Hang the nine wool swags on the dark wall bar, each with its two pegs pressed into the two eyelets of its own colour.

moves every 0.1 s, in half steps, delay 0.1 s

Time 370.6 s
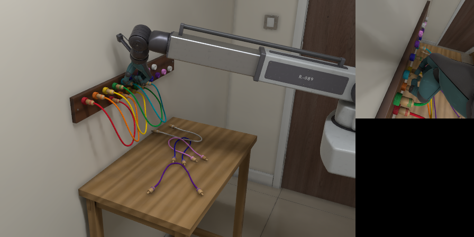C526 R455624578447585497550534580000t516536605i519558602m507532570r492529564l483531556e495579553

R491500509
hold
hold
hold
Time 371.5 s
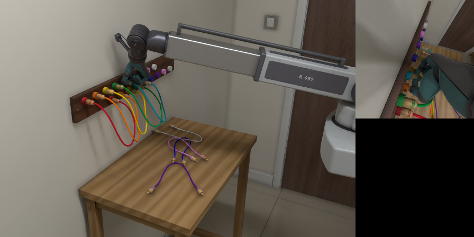C526 R453623579447585497550534580000t514537605i519559602m507532570r492529564l483531556e492579554

hold
hold
R498502505
R507502501
R507502501
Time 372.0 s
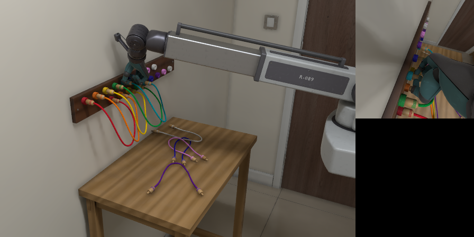C526 R453623579446584497550534579000t512537604i519559602m507532570r492529564l483531556e492579554

hold
hold
Rt505517488i503484489l500500501
R502502504t499500500i499500500r500500499l501500500
Rt500499500i500501500r501500500l501500500
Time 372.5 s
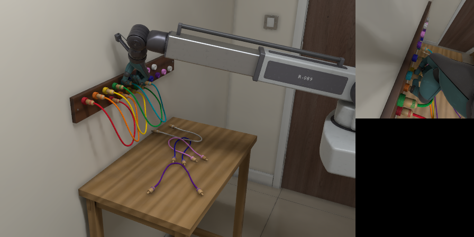C526 R453624579447585497550534580000t513537605i520559602m507532570r492529564l483531556e493578553

R504500500i500501500r500500499l501500500
R526494490500496500500t500500499i500501500r499500500
R553488481500490500500t500499498i500501500r499500500
R579492476502478499500t500495499i500504501m500500501r500500501l500500501
